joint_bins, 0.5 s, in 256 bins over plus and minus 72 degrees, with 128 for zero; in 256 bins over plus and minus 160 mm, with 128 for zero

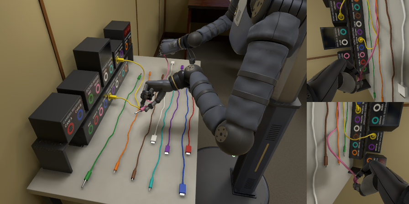R joints -4 49 -42 125 -32 -70 22, 425 -305 125, 39 -69 -61, 88 47 4, 2, tips 13 34 124, 16 57 126, 7 45 63, -10 43 57, -22 42 51. L joints 12 36 -64 123 -37 -86 19, 423 184 131, 44 67 -60, -85 52 -4, 2, tips 14 -35 124, 16 -58 126, 7 -45 63, -10 -43 56, -22 -41 51. Torso joints 800. Base. Camera 265 830 673, 15 -77 -61, -98 -19 0

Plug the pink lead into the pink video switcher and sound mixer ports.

133 128 118 138 132 139 110 0 128 122 130 127 133 131 128 128 129 127 127 129 129 128 129 132 149 124 142 140 158 118 0 127 133 130 127 123 130 128 128 129 128 128 129 128 128 128 128 128 128 128
